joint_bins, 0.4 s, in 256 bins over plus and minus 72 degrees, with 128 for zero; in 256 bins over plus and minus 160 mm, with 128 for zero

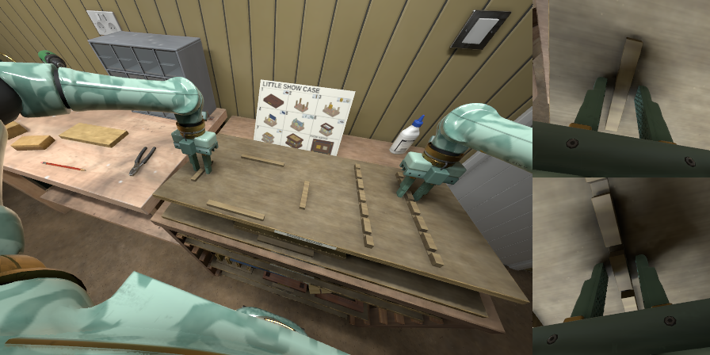R joints 94 39 -97 73 130 -108 67, 542 -285 101, -17 -1 -99, 1 -100 1, 32. L joints 114 56 -121 101 130 -93 68, 447 325 117, -16 -1 -99, 0 -100 1, 32. Torso joints 332. Base. Head 17 50. Camera 142 23 524, 61 19 -77, 29 -96 0

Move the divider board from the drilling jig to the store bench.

128 128 128 128 127 128 129 14 127 128 128 127 128 129 127 4 128 128 128 128 128 128
